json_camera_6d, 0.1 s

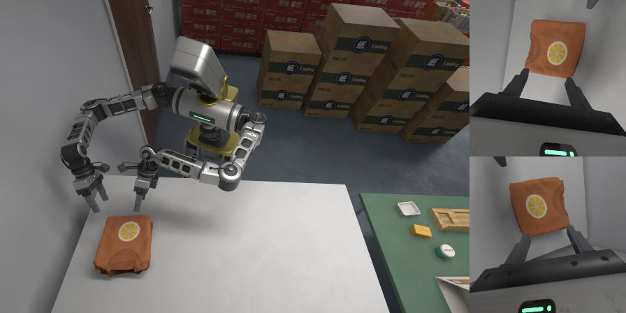R -500 174 898, 23 90 36, 12 34 -93, 73. L -362 174 919, -31 90 30, -12 -35 93, 73. Base. Camera 1892, 10 -61 -78
{"right": {"position": [-0.500, 0.174, 0.898], "rotation": [0.964, -0.263, 0.029, 0.121, 0.343, -0.931], "gripper": 0.073}, "left": {"position": [-0.362, 0.174, 0.919], "rotation": [-0.943, -0.252, -0.218, -0.121, -0.351, 0.928], "gripper": 0.073}, "base": [0.000, 0.000, 0.000]}

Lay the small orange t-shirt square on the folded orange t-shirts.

{"right": {"position": [-0.486, 0.157, 0.904], "rotation": [0.972, -0.234, 0.007, 0.091, 0.351, -0.932], "gripper": 0.075}, "left": {"position": [-0.339, 0.161, 0.922], "rotation": [-0.943, -0.268, -0.198, -0.095, -0.354, 0.930], "gripper": 0.076}, "base": [0.000, 0.000, 0.000]}
